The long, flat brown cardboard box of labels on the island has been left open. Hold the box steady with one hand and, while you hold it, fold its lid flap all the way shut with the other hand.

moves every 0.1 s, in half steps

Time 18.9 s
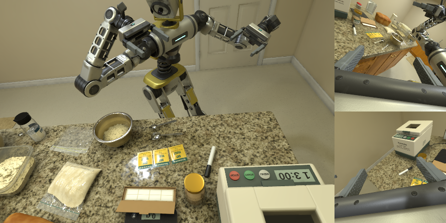C544 R482576409570530435432503427110e403613417 L570611458421515441439467572110e598648545

hold
hold
R500498496
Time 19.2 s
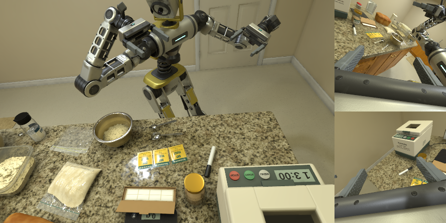C544 R482576409570530435432503427110e403613417 L570611458421515441439467572110e598648545

R499498487501498502500
R499496478504496505500
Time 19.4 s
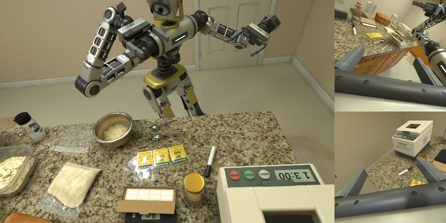C544 R482576407571531436432503426110e403613417 L570611458421515441439467572110e598648545

R501496471505494507500
R499496463505492507500e508506492
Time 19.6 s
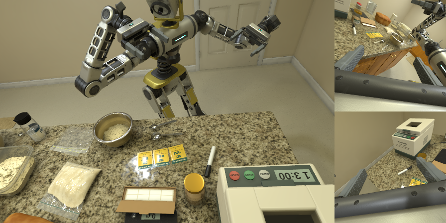C544 R482575404571535439434502425110e403613417 L570611458421515441439467572110e598648545

R500498454508492508500e510510487
R501502443508490508500e513506490
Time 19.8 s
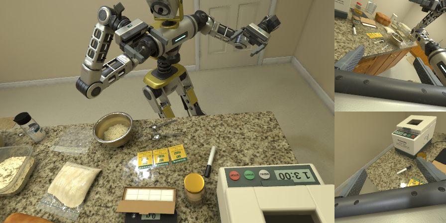C544 R482575398572539443437503423110e405614416 L570611458421515441439467572110e598648545

R502506436507488510500e512510488
R501512428507488512500e512508488
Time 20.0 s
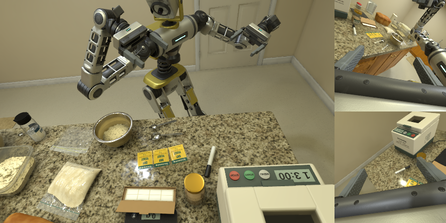C544 R482576391573543447441502419110e406615415 L570611458421515441439467572110e598648545

R501520419507488512500e513504490
R503530411507486512500e518508486
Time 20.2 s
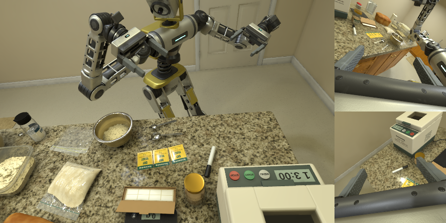C544 R483579381574548453445502417110e407615414 L570611458421515441439467572110e598648545

R502542405507486512500e521508484
R502552401506486515500e517508488
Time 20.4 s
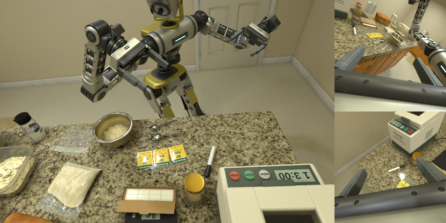C544 R483584370574553459450502414110e410616412 L570611458421515441439467572110e598648545

R501562402505484515500e517504488
R499574402505484515500e519504488
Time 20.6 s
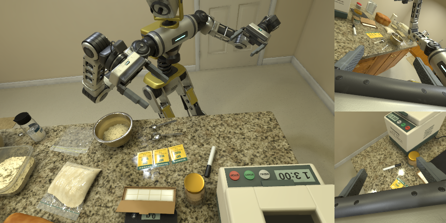C544 R483591360573558465456501410110e412617411 L570611458421515441439467572110e598648545

R495586404504486518500e522504486
R489594409502486519500e522500486
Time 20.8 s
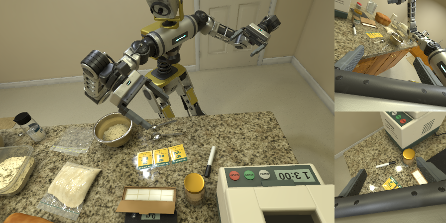C544 R483601349571564470461500408110e415617409 L570611458421515441439467572110e598648545

R483600416500486520500e519500489
R475602423500488520500e520496487
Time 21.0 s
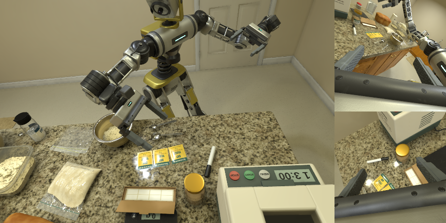C544 R480613340567569474466497406110e417617408 L570611458421515441439467572110e598648545

R468602431499488522500e521496489
R461600441497488523500e520492487
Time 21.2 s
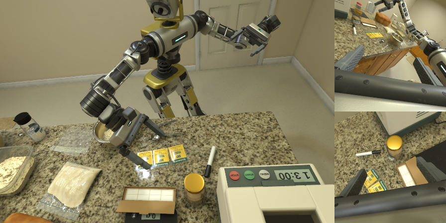C544 R477624333562575477471494404110e420616406 L570611458421515441439467572110e598648545

R452596449497488523500e516488491
R446588456497490523500e516490493
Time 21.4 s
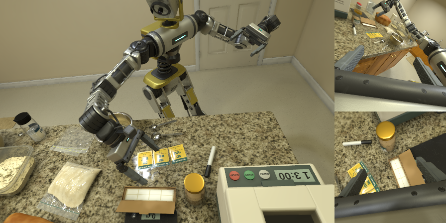C544 R471634328557579479476491403110e422615405 L570611458421515441439467572110e598648545

R441578465497490523500e518492492
R437568471497490523500e518490492
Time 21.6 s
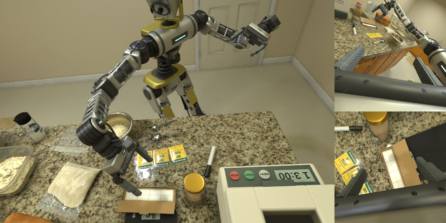C544 R465643324551584480481488402110e424614404 L570611458421515441439467572110e598648545

R436556478496492521500e514490492
R437544482495492519500e513492494
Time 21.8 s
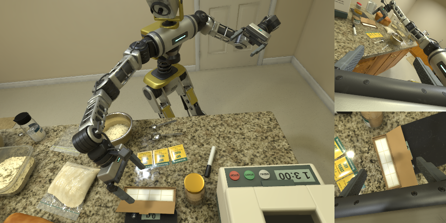C544 R457648322545587480485486402110e426613403 L570611458421515441439467572110e598648545

R442536486495492518500e511496495
R448530490496494517500e507496497
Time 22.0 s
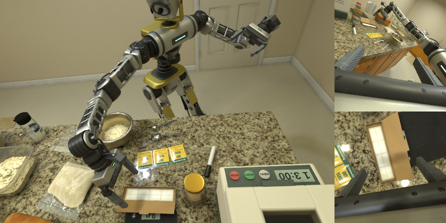C544 R451652320540590480489483402110e427613403 L570611458421515441439467572110e598648545

R454522494497496514500e505494496
R463514494499498512500e505494496
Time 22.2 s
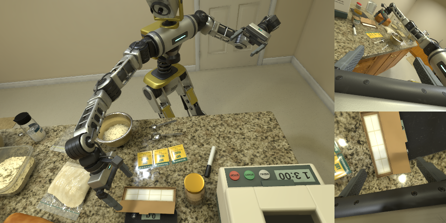C544 R446654320536591480491482402110e428612402 L570611458421515441439467572110e598648545

R472508497499498507500e505496498
R486504497500498504500e502498499
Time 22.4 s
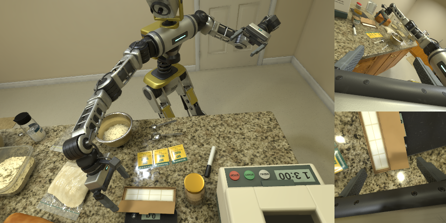C544 R444655319534592480492481402110e429611402 L570611458421515441439467572110e598648545

R496502500e502500499
Re498498501
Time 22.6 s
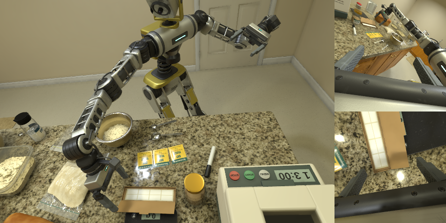C544 R444655319533592480493481402110e429611402 L570611458421515441439467572110e598648545

R500500500
hold
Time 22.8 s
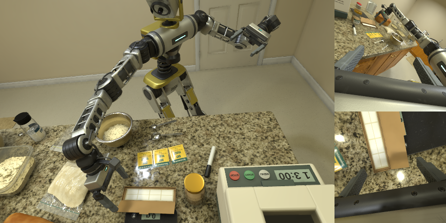C544 R444655319533592480493481402110e429611402 L570611458421515441439467572110e598648545

R500502500
R511524495498500501500
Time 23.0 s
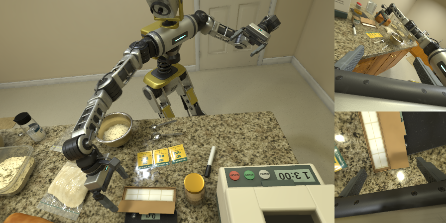C544 R444656319533592480493481402110e429611402 L570611458421515441439467572110e598648545

R524550490
R521554493
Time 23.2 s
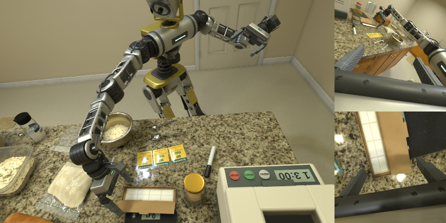C544 R447662318533592479493481402110e431614402 L570611458421515441439467572110e598648545

R510542502
R503516531510500498500
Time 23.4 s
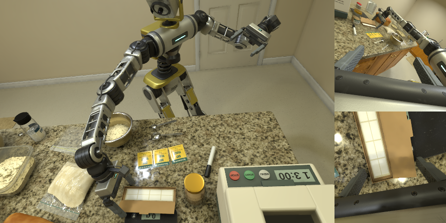C544 R447666319533592480493481402110e430616402 L570611458421515441439467572110e598648545

R504496564527500497500
R504498559530500498500
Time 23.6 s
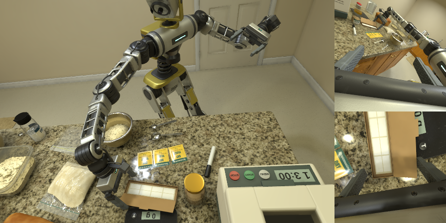C544 R448665327534594490493493401110e425616404 L570611458421515441439467572110e598648545

R504512533522498499500
R502524514511500500500
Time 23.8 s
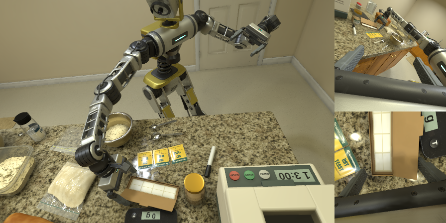C544 R448667329534594497493499400110e427616403 L570611458421515441439467572110e598648545

R502526505504500498485
R498518501
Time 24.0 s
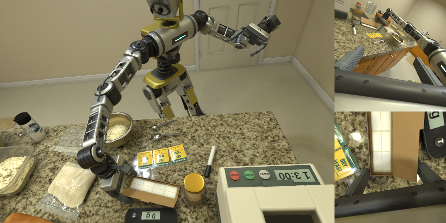C544 R448670330534594497493500400095e427617403 L570611458421515441439467572110e598648545

hold
R501502497
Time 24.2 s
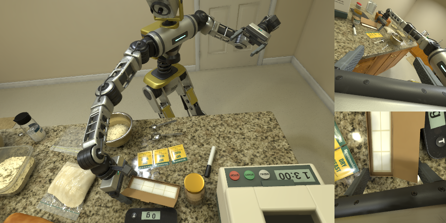C544 R448670329535594498493500400095e427618403 L570611458421515441439467572110e598648545

R499502498500500500485
R501502497
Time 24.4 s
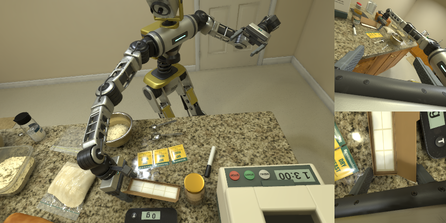C544 R448670329535594498493500400080e428618403 L570611458421515441439467572110e598648545

R501502497
hold
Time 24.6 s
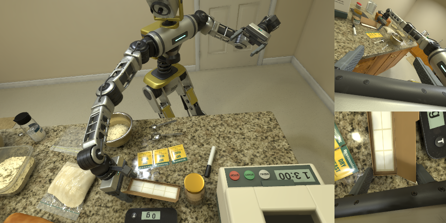C544 R448670329535594498493500400080e428618403 L570611458421515441439467572110e598648545

hold
R499502498500500500488
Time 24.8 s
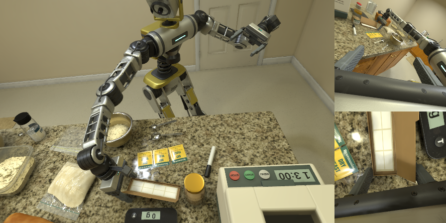C544 R448670329535594498493500400069e428618403 L570611458421515441439467572110e598648545

hold
hold
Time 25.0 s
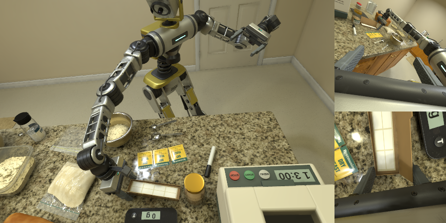C544 R448670329535594497493500400068e429618402 L570611458421515441439467572110e598648545

R499502498501500502492
hold
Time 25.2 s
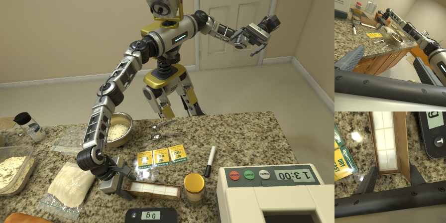C544 R448670329534594498493500400059e429617402 L570611458421515441439467572110e598648545

R502502499500500500500
hold
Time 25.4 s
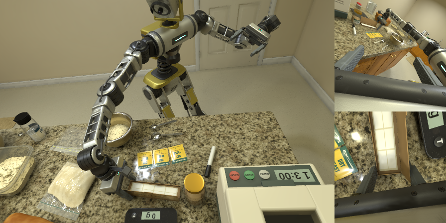C544 R448670329534594498493500400059e429617402 L570611458421515441439467572110e598648545

hold
R500502500500500500497
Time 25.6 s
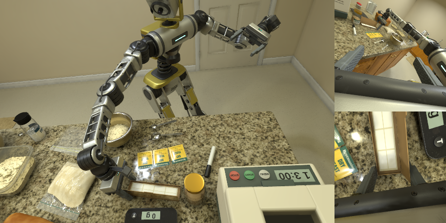C544 R448670329534594497493500400057e429617402 L570611458421515441439467572110e598648545

hold
R500502500500500500497
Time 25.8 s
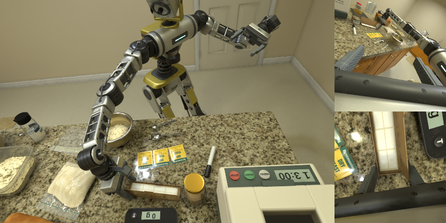C544 R448670329534594497493500400054e429618402 L570611458421515441439467572110e598648545

hold
R500502500500500500497
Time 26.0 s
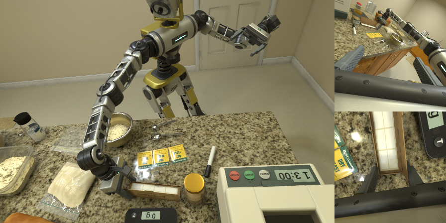C544 R448670329534594497493500400054e429618402 L570611458421515441439467572110e598648545

hold
hold
hold
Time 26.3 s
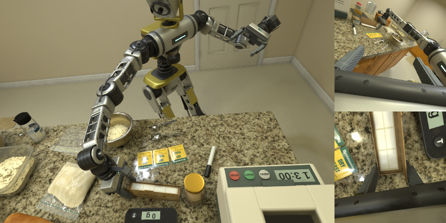C544 R448670329534594497493500400054e429618402 L570611458421515441439467572110e598648545

R500482509
R501466523 L499502498500500500492
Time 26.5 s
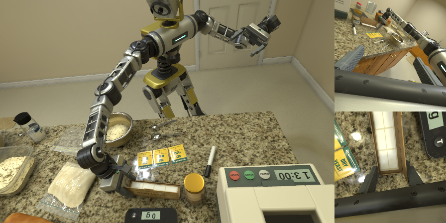C544 R448668330534594497493500400054e427617403 L570612458421515441439467572107e598648545

R506460543 L495506489503496497500
R514466557 L494512476506492493500
